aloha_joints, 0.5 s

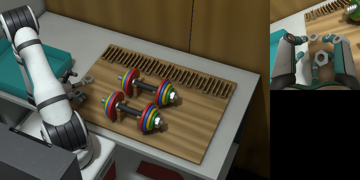R joints -54 49 126 -121 57 -23, 490 288 76, 86 -4 -51, -50 -30 -81, 81, tips 0 -46 147, 43 -14 147, 29 40 147, -29 41 147, -43 -14 146. Torso joints 737. Base. Camera -482 -537 1354, 60 33 -73, 45 -89 -3
[-0.943, 0.858, 2.202, -2.115, 0.990, -0.407, 0.51, 0.000, -0.046, 0.147, 0.043, -0.014, 0.147, 0.029, 0.040, 0.147, -0.029, 0.041, 0.147, -0.043, -0.014, 0.146, 0.737, 0.000, 0.000, 0.000]

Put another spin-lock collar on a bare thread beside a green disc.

[-0.970, 0.844, 2.125, -1.701, 0.938, -1.306, 0.40, 0.000, -0.046, 0.146, 0.043, -0.014, 0.146, 0.020, 0.033, 0.145, -0.019, 0.033, 0.145, -0.044, -0.014, 0.146, 0.737, 0.000, 0.000, 0.000]
